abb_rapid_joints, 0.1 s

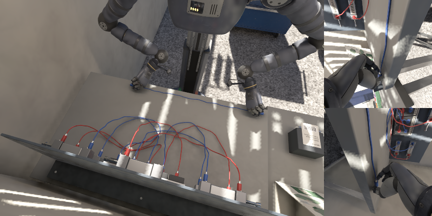R joints -2 46 -80 116 -44 -104 61, 229 -298 12, 8 -77 -64, 100 9 0, 10, tips 14 29 124, 15 65 125, 6 43 74, -10 40 66, -22 39 60. L joints -14 57 -63 116 -45 -87 62, 244 380 12, 11 76 -64, -99 14 0, 3, tips 15 -34 123, 16 -60 125, 6 -44 69, -9 -40 61, -21 -39 55. Torso joints 864. Base. Camera 780 11 848, -46 -13 -88, -24 97 -1
T_ROB_R: MoveAbsJ [-1.9,46.1,-80.0,115.8,-43.8,-104.3,60.5], vmax, fine, tool0;
T_ROB_R: g_MoveTo 10.2;
T_ROB_R: Set_thumb [14.3,28.9,124.2];
T_ROB_R: Set_index [15.0,64.7,125.4];
T_ROB_R: Set_middle [6.4,43.5,74.2];
T_ROB_R: Set_ring [-9.8,40.1,65.7];
T_ROB_R: Set_little [-21.7,39.2,59.5];
T_ROB_L: MoveAbsJ [-14.5,57.5,-62.6,116.4,-44.8,-87.5,62.4], vmax, fine, tool0;
T_ROB_L: g_MoveTo 3.4;
T_ROB_L: Set_thumb [14.8,-33.7,123.5];
T_ROB_L: Set_index [15.6,-60.2,124.8];
T_ROB_L: Set_middle [6.0,-44.0,69.3];
T_ROB_L: Set_ring [-9.5,-40.1,61.3];
T_ROB_L: Set_little [-20.6,-39.3,55.4];
Set_torso [864.4];
Set_base [0.0,0.0,0.0];

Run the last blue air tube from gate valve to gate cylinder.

T_ROB_R: MoveAbsJ [-1.8,46.2,-79.9,115.8,-43.6,-104.1,60.6], vmax, fine, tool0;
T_ROB_R: g_MoveTo 3.6;
T_ROB_R: Set_thumb [15.3,32.8,124.2];
T_ROB_R: Set_index [15.5,60.2,125.3];
T_ROB_R: Set_middle [6.3,43.0,73.7];
T_ROB_R: Set_ring [-9.9,40.3,65.4];
T_ROB_R: Set_little [-21.5,39.2,59.5];
T_ROB_L: MoveAbsJ [-14.5,57.5,-62.5,116.4,-44.4,-87.3,62.3], vmax, fine, tool0;
T_ROB_L: g_MoveTo 0.0;
T_ROB_L: Set_thumb [16.3,-40.8,121.4];
T_ROB_L: Set_index [17.1,-53.2,122.7];
T_ROB_L: Set_middle [6.0,-43.9,67.9];
T_ROB_L: Set_ring [-10.5,-41.1,60.3];
T_ROB_L: Set_little [-21.0,-40.2,54.4];
